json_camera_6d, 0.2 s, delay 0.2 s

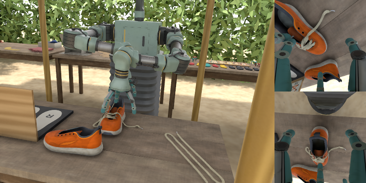R -91 17 1216, -13 94 32, 76 30 -57, 142, tips 0 -82 146, 71 41 146, -70 40 147. L -91 73 1050, -13 94 32, 94 22 -27, 142, tips 0 82 147, 69 -41 147, -71 -40 146. Base. Camera 535, 5 -95 -32
{"right": {"position": [-0.091, 0.017, 1.216], "rotation": [0.630, -0.167, 0.758, 0.765, 0.302, -0.569], "gripper": 0.142, "thumb": [0.000, -0.082, 0.146], "index": [0.071, 0.041, 0.146], "middle": [-0.070, 0.040, 0.147]}, "left": {"position": [-0.091, 0.073, 1.050], "rotation": [0.322, -0.268, 0.908, 0.937, 0.224, -0.267], "gripper": 0.142, "thumb": [0.000, 0.082, 0.147], "index": [0.069, -0.041, 0.147], "middle": [-0.071, -0.040, 0.146]}, "base": [0.000, 0.000, 0.000]}

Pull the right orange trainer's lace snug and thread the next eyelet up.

{"right": {"position": [-0.083, 0.013, 1.214], "rotation": [0.630, -0.161, 0.759, 0.764, 0.301, -0.571], "gripper": 0.142, "thumb": [0.000, -0.082, 0.146], "index": [0.071, 0.041, 0.146], "middle": [-0.085, 0.048, 0.138]}, "left": {"position": [-0.083, 0.068, 1.055], "rotation": [0.332, -0.272, 0.903, 0.934, 0.231, -0.274], "gripper": 0.142, "thumb": [0.000, 0.082, 0.146], "index": [0.087, -0.046, 0.138], "middle": [-0.072, -0.041, 0.147]}, "base": [0.000, 0.000, 0.000]}
